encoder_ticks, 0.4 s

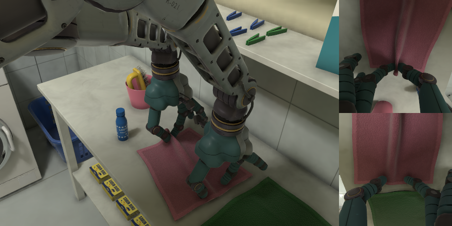R joints -9 69 -18 73 -1 39 7, 810 -135 31, 1 6 -100, 100 -8 0, 58, tips 0 -45 232, 37 164 207, 0 42 234, -37 164 207. L joints -35 94 -75 71 -104 -62 147, 835 108 54, 5 -5 -100, -100 0 -5, 1, tips 0 20 232, 37 -124 232, 0 -10 235, -37 -124 232. Torso joints 212. Camera 321 -528 753, 50 63 -60, 79 -62 1
1947,2838,1848,2878,2040,2488,2131,58,0,-45,232,37,164,207,0,42,234,-37,164,207,1652,3121,1193,2859,868,1343,3720,1,0,20,232,37,-124,232,0,-10,235,-37,-124,232,212

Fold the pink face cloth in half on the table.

1943,2827,1847,2895,2039,2481,2132,54,0,-44,231,37,164,206,0,41,234,-37,164,206,1652,3121,1193,2859,868,1343,3720,0,0,-6,221,37,-124,232,0,29,213,-37,-124,232,212
